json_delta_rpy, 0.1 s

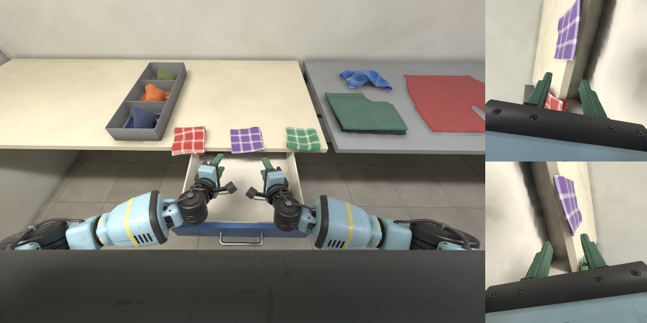R 526 -78 822, 94 19 -29, 29 0 96, 47. L 532 79 836, 92 -24 -32, -33 0 -94, 45. Base. Head 0 54. Camera 163 0 1351, 59 0 -81, 0 -100 0

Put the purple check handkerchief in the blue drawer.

{"right": {"position": {"x": 11.1, "y": 1.2, "z": -4.9}, "rotation": {"roll": -0.3, "pitch": -0.4, "yaw": -0.2}}, "left": {"position": {"x": 7.0, "y": -5.2, "z": -8.7}, "rotation": {"roll": 0.1, "pitch": -1.6, "yaw": -0.1}}}
